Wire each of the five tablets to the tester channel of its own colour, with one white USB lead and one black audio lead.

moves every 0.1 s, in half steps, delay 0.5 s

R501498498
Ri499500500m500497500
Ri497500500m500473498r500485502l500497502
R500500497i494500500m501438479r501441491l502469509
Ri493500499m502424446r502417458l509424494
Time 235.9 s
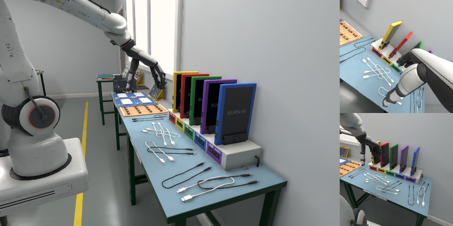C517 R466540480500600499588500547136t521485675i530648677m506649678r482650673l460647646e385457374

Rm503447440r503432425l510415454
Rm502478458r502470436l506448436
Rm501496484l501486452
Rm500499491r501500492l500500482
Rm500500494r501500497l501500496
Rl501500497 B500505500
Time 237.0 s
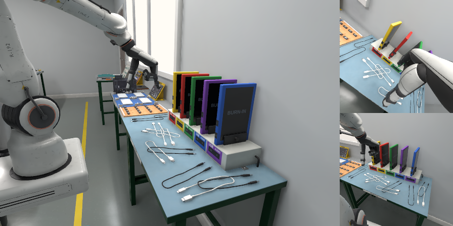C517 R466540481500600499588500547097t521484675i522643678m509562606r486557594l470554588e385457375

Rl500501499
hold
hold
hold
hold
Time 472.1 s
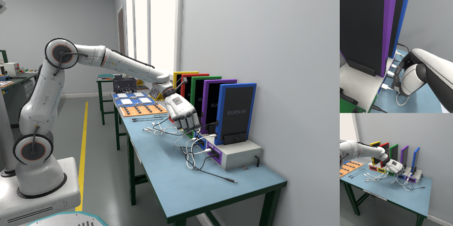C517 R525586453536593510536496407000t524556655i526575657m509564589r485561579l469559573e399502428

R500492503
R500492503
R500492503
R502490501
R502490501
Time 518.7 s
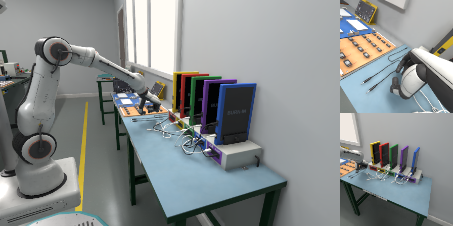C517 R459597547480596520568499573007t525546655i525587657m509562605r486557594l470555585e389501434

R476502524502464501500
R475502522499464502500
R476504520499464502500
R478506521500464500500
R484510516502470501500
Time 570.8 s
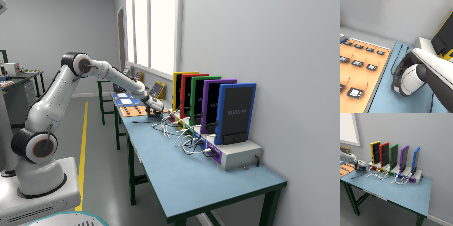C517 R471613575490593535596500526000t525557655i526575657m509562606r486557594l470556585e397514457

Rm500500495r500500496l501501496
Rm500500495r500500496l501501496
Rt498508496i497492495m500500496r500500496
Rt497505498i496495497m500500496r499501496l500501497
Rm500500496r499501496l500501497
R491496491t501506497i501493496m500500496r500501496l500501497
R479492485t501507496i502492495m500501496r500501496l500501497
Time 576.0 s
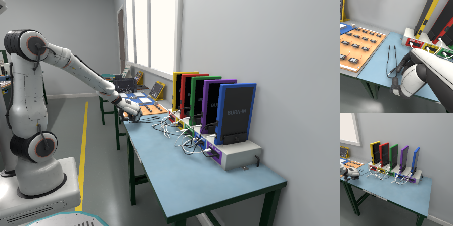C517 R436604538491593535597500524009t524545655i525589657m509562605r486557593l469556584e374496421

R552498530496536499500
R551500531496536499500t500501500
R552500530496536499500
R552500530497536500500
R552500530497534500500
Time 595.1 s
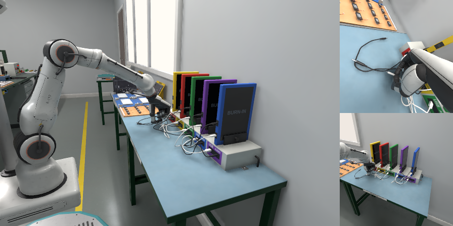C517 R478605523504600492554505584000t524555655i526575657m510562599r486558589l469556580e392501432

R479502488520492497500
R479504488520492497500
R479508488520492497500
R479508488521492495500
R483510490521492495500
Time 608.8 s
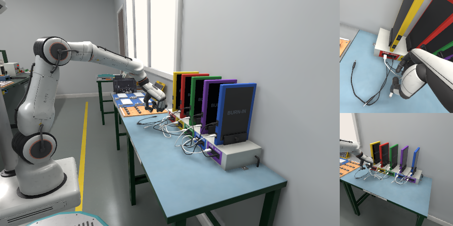C517 R474588525486598510599513509006t524547655i525587657m509561606r486557594l470555585e386500432

R491508489496466499500
R491508489496464499500
R491510489496464499500
R491512491496464499500
R493514493497464498500
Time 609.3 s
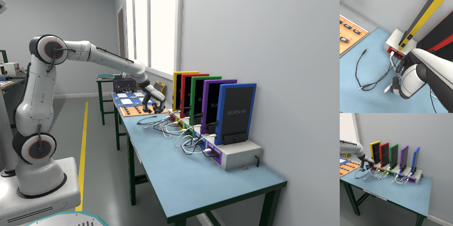C517 R471591523483599502591515538006t524547655i525587657m509561606r486557594l470555585e386499429

R493514493497466498500
R494514491497466498500
R495514494497464498500
R495514497497464498500
R495514497497466498500
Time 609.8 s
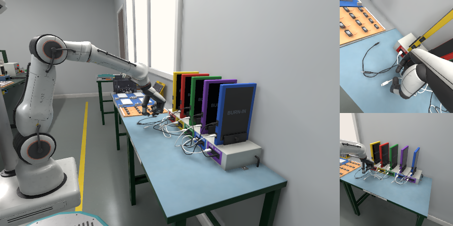C517 R469594520486599491573516566006t524547655i525587657m509561606r486557594l470555585e387499429

R496516495497466498500
R498516496498464496500
R497516498498466496500
R497514498500470497500
R498516499498480499500
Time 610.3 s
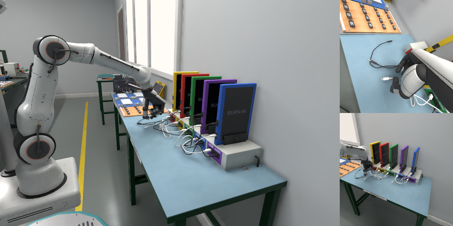C517 R468598519493598484548518586006t524547655i525587657m509561606r486557594l470555585e389500430

R500518497500488500500
R498512499
hold
hold
hold
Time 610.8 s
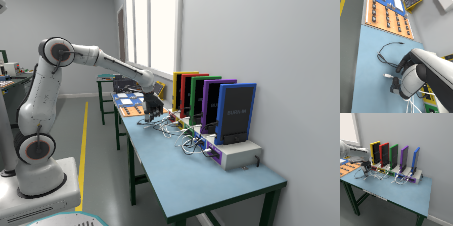C517 R468603518502598480519519596006t524547655i525587657m509561606r486557594l470555585e393501432

hold
hold
R500496497
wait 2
R500498497
hold
R500500497
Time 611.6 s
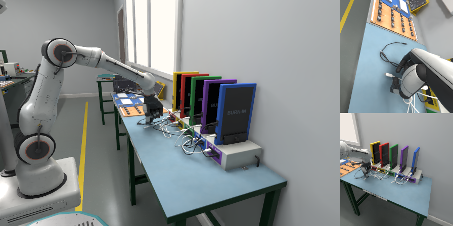C517 R468605518502598481517519597006t524547655i525587657m509561606r486557594l470555585e393502432

R501510496500498497500
R503522495501494496500
R502522497502494497500
R501518498502496497500
R500508497
hold
Ri500499500
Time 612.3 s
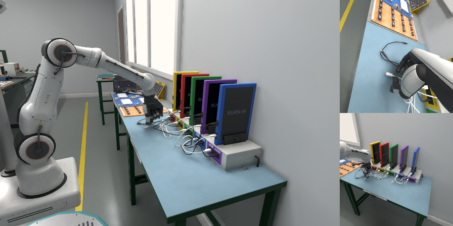C517 R468608518504598481515519597006t524547655i525587657m509561606r486557594l470555585e394502433

hold
Rt500502500i500497500
R500500500t500505500i500495500
Ri500495500
R500498500i500495500
Rt501503500i501494500m500501500
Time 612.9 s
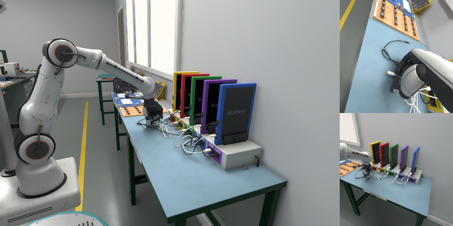C517 R468610518506598482513517598006t524547655i525587657m509561606r486557594l470555585e394502433

R498498499t500503500i501494500
Rt500503500i501494500
Rt500504500i501494499
Rt500502499i500496498r500500499l500500499
Rt501508496i501492495m500500496r500500496l500500497
Rt501513493i502487492l501500496
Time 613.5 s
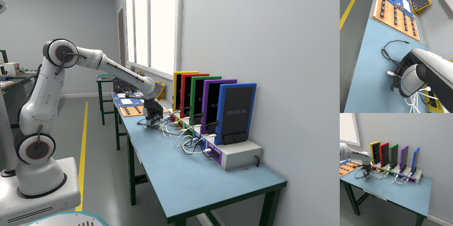C517 R469610518506598482513517598000t524553655i526579657m509561605r486557594l470555585e394502433

Rt502513494m500500495r500500496l501501496
Rm500500495r500500496l501501496
R500496497r500500496l501501496
R500488497502502501500m500500496r500501496l500501497
R500480497502506501500m500500496r499501496l500501497
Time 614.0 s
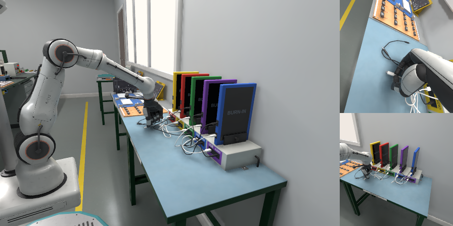C517 R468610518506598482514517598000t524555655i526576657m509562603r486557592l470556583e394502433

R501478498502516501500
R500478500503526502500m500500496r499501496l500501497
R498478499505532503500m500500496l500501497
R498476499505536503500
R500478500505536503500m500501497r500502498l500501498
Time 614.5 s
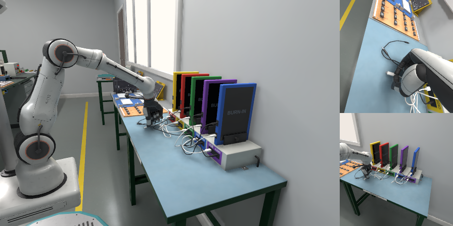C517 R469609518505598482515517597000t524555655i526575657m509562596r487557585l470557577e393502432

R502478501506534502500
R500478500506534502500
R499478502506534502500m500501500r499502499
R500478503506536502500
R502480504506536502500
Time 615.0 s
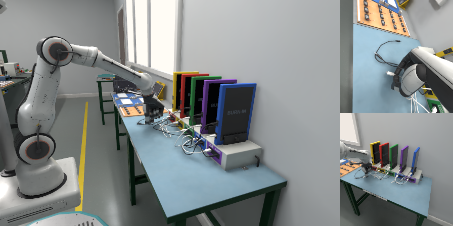C517 R468603518497599485540515590000t524555655i526575657m509562591r486558581l469559573e389500429

R501478506506534499500
R498478506506534499500
R500480507506534499500
R500482507506536499500
R500480507506536499500
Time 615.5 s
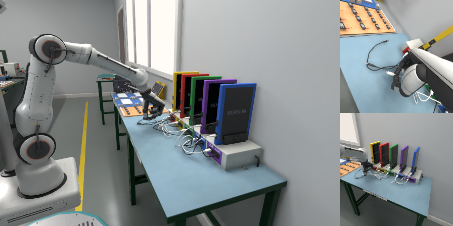C517 R469598520491599493568511573000t524555655i526575657m509564589r485561579l469560572e385499427

R501480508506534499500
R503482510506534499500
R503484510506536499500
R503486510504536498500
R505486511505536496500
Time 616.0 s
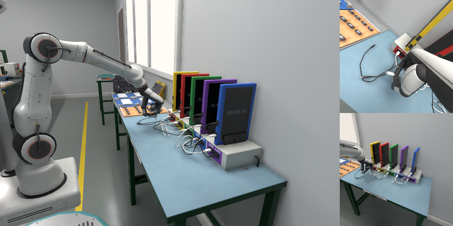C517 R469593522491600502588507547000t524555655i526575657m509564589r485561579l469560572e382498426

R508486510505536496500
R510488510505534496500
R510490510503534495500
R512490511503534495500
R513492509503536495500
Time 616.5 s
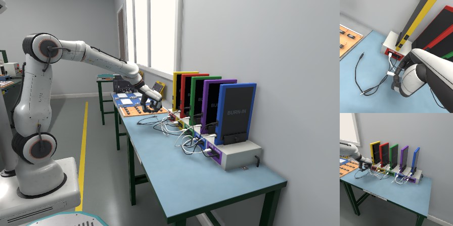C517 R470589526494599510599504515000t524555655i526575657m509564589r485561579l469560572e382499429

R513494509502536497500
R513494509502536497500
R514496508502534494500
R514496508502534494500
R514496508502534494500
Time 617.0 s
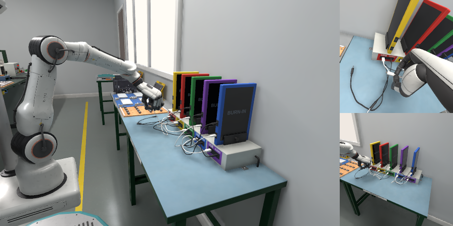C517 R474586529504599516598499478000t524555655i526575657m509564589r485561579l469560572e385501436

R514496508502534494500
R515496506501536496500
R517498507499536494500
R517498507499536494500
R517498507499534494500
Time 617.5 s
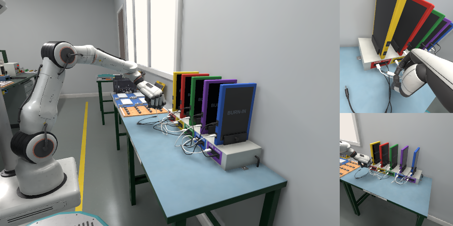C517 R478585532513598516587496450000t524555655i526575657m509564589r485561579l469560572e389506446

R518498505499534494500
R517500507499534494500
R517500507497534493500
R517498504497532493500
R517500504498530496500
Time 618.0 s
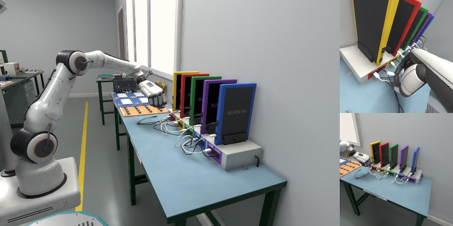C517 R483584534523597510564492424000t524555655i526575657m509564589r485561579l469560572e395515460

R518500505500520497500
R518502505498510499500
R512498501498504499500
hold
hold
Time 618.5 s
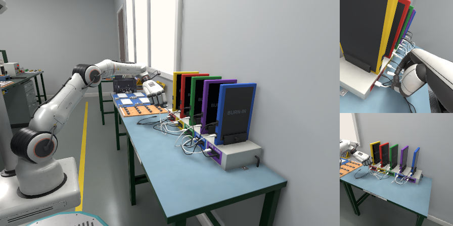C517 R488584536531595501537489408000t524555655i526575657m509564589r485561579l469560572e403533475

hold
R506494499496506499500
R506496502496510499500
R502506501498508499500e521586532
R500504497e512558521
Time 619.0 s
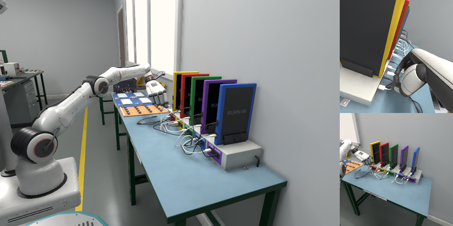C517 R491584537532595497529487405000t524555655i526575657m509564589r485561579l469560572e406540479

R498502496500502500500e506532509
hold
hold
hold
hold
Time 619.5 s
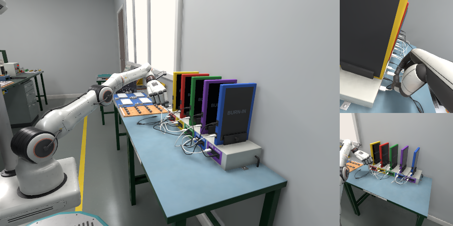C517 R492584538532594494524486404000t524555655i526575657m509564589r485561579l469560572e410557485

R495496494e496466492
R490498493e489440485
hold
hold
hold
